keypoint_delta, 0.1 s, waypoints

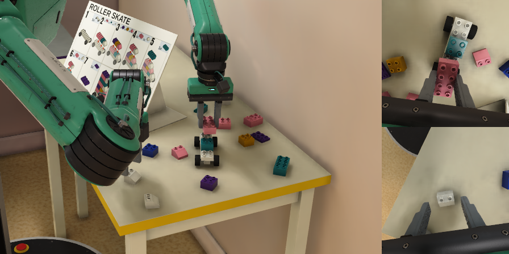R -126 752 1233, 1 100 1, 40 -2 92, 54. L 65 719 1396, 0 100 1, -99 0 -13, 30. Base. Camera 799, 1 47 89, 100 -3 0

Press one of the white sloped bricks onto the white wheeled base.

R500508502500500500500500500 L495510495509500505491500495 B500500500
